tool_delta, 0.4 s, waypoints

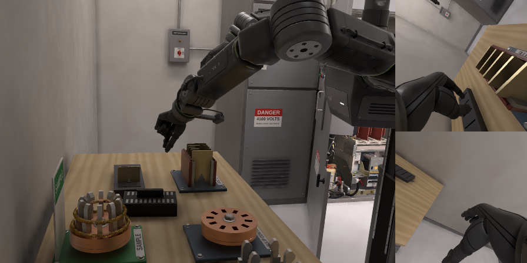R 73 90 1373, 0 100 0, -100 0 6, 81, tips 13 -10 103, 18 89 104, 3 90 105, -11 90 102, -24 88 86. L -71 260 950, -35 94 -1, 30 11 -95, 7, tips 13 -25 105, 13 -53 105, 5 -36 61, -8 -34 55, -18 -33 49. Base. Camera 1220, 1 22 97, 100 -4 0

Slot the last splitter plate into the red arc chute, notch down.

R501500500500500500500 L430530561498499501499t500500499i500500500m500500501r500500501l500500500 B500500500
